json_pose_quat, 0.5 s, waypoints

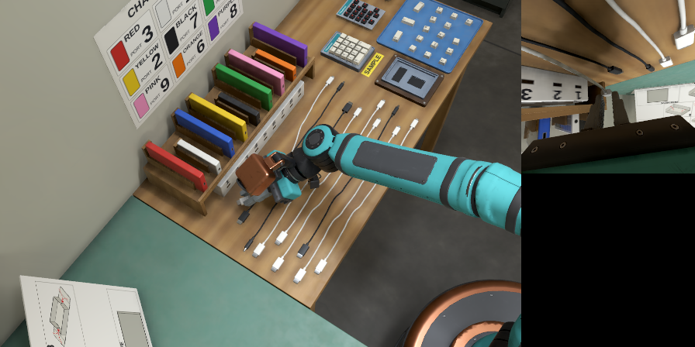R 762 36 64, 57 60 -56, -76 64 -10, 15. Camera 380 472 1199, 30 -39 -87, -86 -51 -6
{"arm": {"position": [0.762, 0.036, 0.064], "rotation": [0.442, -0.395, 0.790, 0.156], "gripper": 0.015}}

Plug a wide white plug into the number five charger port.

{"arm": {"position": [0.696, -0.044, 0.167], "rotation": [0.464, -0.216, 0.855, 0.085], "gripper": 0.000}}
